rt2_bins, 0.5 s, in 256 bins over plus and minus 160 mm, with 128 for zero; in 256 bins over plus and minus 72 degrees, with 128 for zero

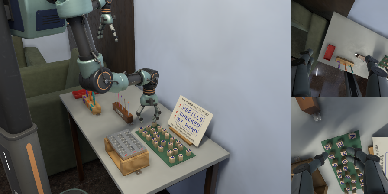R 417 -278 76, 0 0 -100, 82 -57 0, 46, tips 0 -37 146, 12 26 147, -12 26 147. L 657 238 375, 0 0 -100, 0 -100 0, 126, tips 0 75 145, 12 -74 147, -12 -74 147. Base. Camera -433 -934 733, 70 56 -44, 62 -78 -1

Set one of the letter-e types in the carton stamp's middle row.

0 132 129 112 128 127 127 194 128 133 127 128 125 128 128 125 128 128 128 128 128 128 128 0 128 128 128 128 128 128 128 128 128 128 128 128
